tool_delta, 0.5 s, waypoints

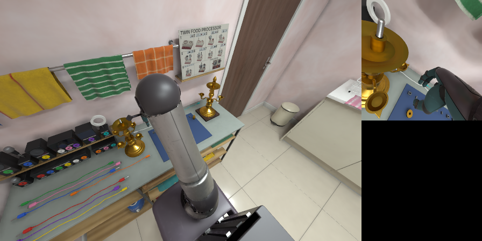R -233 614 546, -1 100 1, -50 -1 87, 40, tips 15 19 125, 24 74 126, 6 75 126, -10 40 66, -22 39 60. Base. Camera 1655, 0 74 68, 100 0 0

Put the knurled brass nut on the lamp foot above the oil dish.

R421480673502500509501t500500500i500500500m500500500r500500500l500501500 B500500500
